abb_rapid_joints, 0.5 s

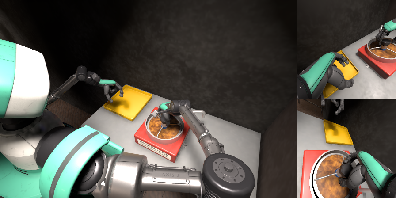R joints 111 73 -122 115 95 -38 -12, 450 -224 158, 0 -1 -100, 67 74 -1, 54, tips 16 12 124, 24 81 125, 7 81 125, -10 40 66, -21 39 60. L joints 27 36 -25 126 50 -80 40, 429 71 205, -12 -39 -91, -96 26 1, 52, tips 15 -13 124, 24 -80 125, 6 -80 125, -10 -40 66, -22 -39 60. Torso joints 324. Base. Camera -40 -416 804, 63 37 -69, 48 -87 -2
T_ROB_R: MoveAbsJ [110.6,73.1,-122.0,114.9,95.3,-38.1,-11.6], vmax, fine, tool0;
T_ROB_R: g_MoveTo 54.5;
T_ROB_R: Set_thumb [15.5,11.9,124.2];
T_ROB_R: Set_index [24.3,81.4,125.3];
T_ROB_R: Set_middle [6.6,81.3,124.9];
T_ROB_R: Set_ring [-9.9,40.1,65.9];
T_ROB_R: Set_little [-21.1,39.2,59.6];
T_ROB_L: MoveAbsJ [26.5,36.4,-24.7,126.1,49.5,-80.3,40.4], vmax, fine, tool0;
T_ROB_L: g_MoveTo 51.7;
T_ROB_L: Set_thumb [15.1,-13.4,124.3];
T_ROB_L: Set_index [23.7,-80.0,125.3];
T_ROB_L: Set_middle [5.9,-80.1,125.3];
T_ROB_L: Set_ring [-9.8,-40.0,65.9];
T_ROB_L: Set_little [-21.5,-38.8,59.8];
Set_torso [323.9];
Set_base [0.0,0.0,0.0];

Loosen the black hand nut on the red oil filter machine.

T_ROB_R: MoveAbsJ [102.4,71.1,-113.6,127.2,48.0,-57.9,68.2], vmax, fine, tool0;
T_ROB_R: Set_thumb [15.4,12.0,124.2];
T_ROB_R: Set_index [24.5,81.9,125.3];
T_ROB_R: Set_ring [-9.9,40.8,65.8];
T_ROB_R: Set_little [-20.7,39.3,59.9];
T_ROB_L: MoveAbsJ [26.6,36.3,-24.6,126.1,49.5,-80.4,40.4], vmax, fine, tool0;
T_ROB_L: g_MoveTo 52.1;
T_ROB_L: Set_thumb [15.2,-13.1,124.3];
T_ROB_L: Set_index [23.7,-79.3,125.2];
T_ROB_L: Set_middle [5.8,-80.3,125.4];
T_ROB_L: Set_ring [-10.7,-40.1,66.1];
T_ROB_L: Set_little [-21.3,-38.8,59.9];
Set_base [-0.1,0.0,0.0];
